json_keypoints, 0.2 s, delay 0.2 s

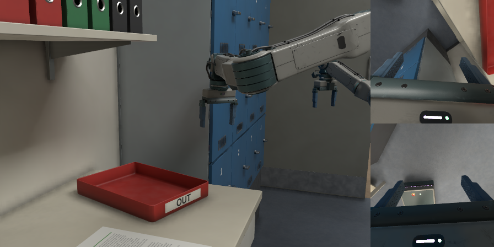R 724 -239 987, 0 0 -100, 0 -100 0, 110. L 441 535 1001, 4 1 -100, -1 100 1, 110. Camera -742 1209 1256, 89 -41 -19, -42 -91 0
{"right": {"points": [724.3, -238.6, 1107.0, 724.0, -173.9, 986.9, 724.1, -303.9, 987.2]}, "left": {"points": [436.1, 534.3, 1121.0, 440.5, 600.4, 1001.7, 442.0, 470.4, 1000.5]}}

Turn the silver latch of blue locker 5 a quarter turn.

{"right": {"points": [724.4, -238.7, 1106.6, 724.3, -173.9, 986.5, 724.3, -303.9, 986.7]}, "left": {"points": [452.4, 453.1, 1101.2, 484.2, 527.6, 991.4, 496.7, 398.3, 984.3]}}
